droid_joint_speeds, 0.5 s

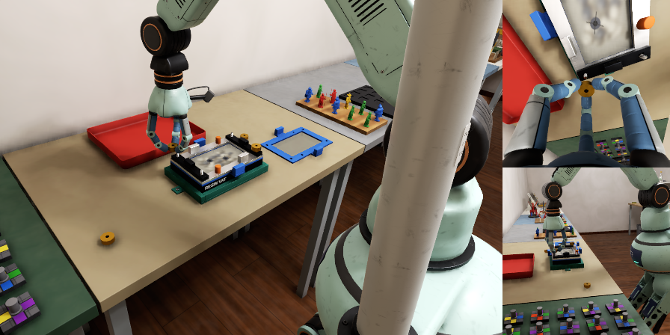R joints -12 30 101 -3 41 -116, 479 102 95, 0 0 -100, -64 77 0, 20, tips 0 -17 147, 16 9 146, -15 9 146. Torso joints 268. Base. Camera -133 478 509, 57 -61 -55, -69 -72 8

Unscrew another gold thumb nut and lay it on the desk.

[-0.34, 0.25, -0.51, -0.05, 0.28, 2.21, 0.97, 0.000, 0.000, 0.000, 0.000, 0.000, 0.000, 0.000, 0.000, 0.000, 0.000, 0.000, 0.000, 0.000]
